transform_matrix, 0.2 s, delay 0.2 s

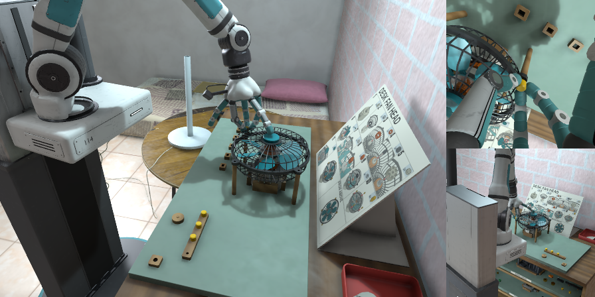R 455 270 144, 21 -8 -97, 29 96 -1, 9, tips 0 -12 147, 112 -36 129, 7 11 148, -7 10 146, -110 -36 130. Base. Camera 731 -505 567, -35 78 -52, 91 41 0
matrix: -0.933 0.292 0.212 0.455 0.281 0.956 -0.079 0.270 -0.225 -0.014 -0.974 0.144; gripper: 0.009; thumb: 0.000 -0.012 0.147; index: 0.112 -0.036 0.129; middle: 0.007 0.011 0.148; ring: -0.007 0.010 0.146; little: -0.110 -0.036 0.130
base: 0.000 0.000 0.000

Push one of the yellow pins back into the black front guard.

matrix: -0.933 0.292 0.210 0.455 0.281 0.956 -0.079 0.268 -0.224 -0.015 -0.974 0.135; gripper: 0.000; thumb: 0.000 -0.002 0.141; index: 0.111 -0.036 0.129; middle: 0.002 0.002 0.142; ring: -0.003 0.005 0.143; little: -0.112 -0.036 0.129
